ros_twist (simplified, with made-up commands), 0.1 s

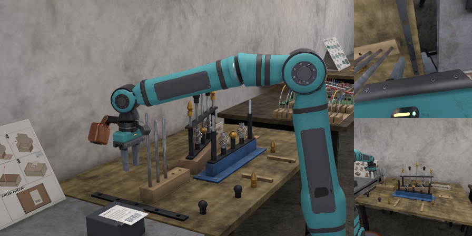R 602 310 916, 0 -1 -100, -20 98 -1, 44. Base. Camera -493 1232 1410, 67 -70 -23, -73 -68 -3

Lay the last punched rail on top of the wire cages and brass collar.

twist: {linear: {x: 0.007, y: -0.029, z: -0.210}, angular: {x: 0.00, y: 0.00, z: -0.05}}
gripper: {position: 0.044}
cmd_vel: {linear: {x: 0.000, y: 0.000}, angular: {z: 0.00}}
